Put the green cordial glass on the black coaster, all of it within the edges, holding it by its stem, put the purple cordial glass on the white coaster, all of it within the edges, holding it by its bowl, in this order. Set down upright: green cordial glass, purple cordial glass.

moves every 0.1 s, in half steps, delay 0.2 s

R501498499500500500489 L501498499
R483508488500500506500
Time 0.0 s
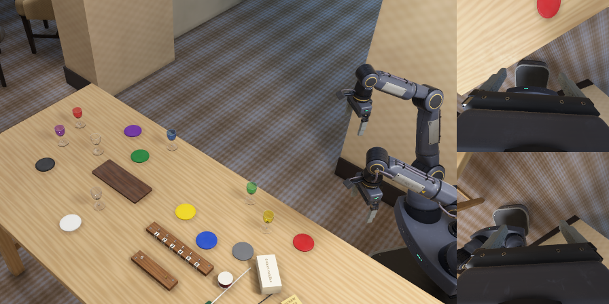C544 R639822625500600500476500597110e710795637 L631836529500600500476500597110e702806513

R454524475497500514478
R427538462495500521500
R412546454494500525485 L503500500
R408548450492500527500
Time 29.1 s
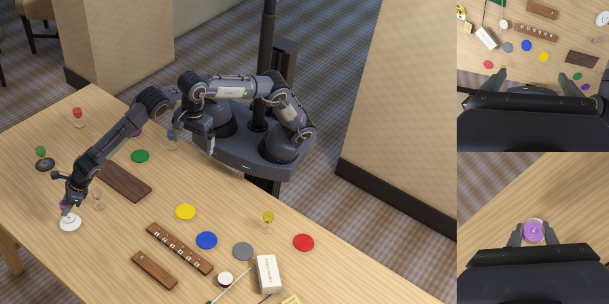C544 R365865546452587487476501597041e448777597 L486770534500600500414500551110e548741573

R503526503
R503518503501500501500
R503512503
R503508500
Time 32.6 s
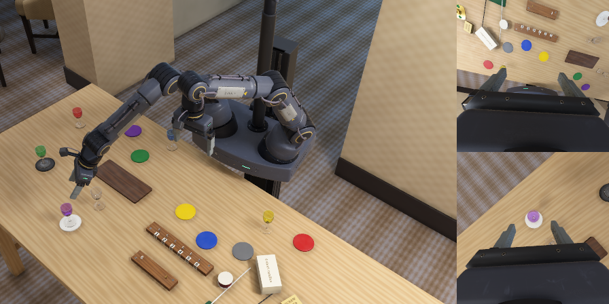C544 R377840549451587488476500597075e459757604 L486771534500600500414500551110e547741573

done
